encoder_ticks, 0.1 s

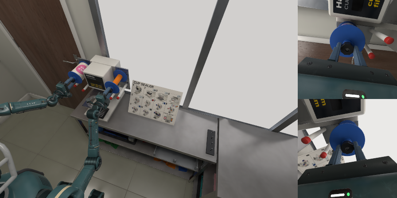R joints 48 -7 -10 84 -25 -47 106, 726 -152 315, 99 -11 0, 1 8 100, 35. L joints 114 24 -131 77 0 -40 -149, 757 154 315, 100 -10 0, 1 10 -99, 36. Torso joints 340. Base. Camera 88 -557 1077, 63 12 -76, 22 -98 3
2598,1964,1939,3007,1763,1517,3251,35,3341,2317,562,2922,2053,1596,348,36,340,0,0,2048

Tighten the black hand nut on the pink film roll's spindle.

2598,1964,1939,3007,1763,1517,3252,0,3340,2317,563,2922,2054,1596,350,26,340,0,0,2048
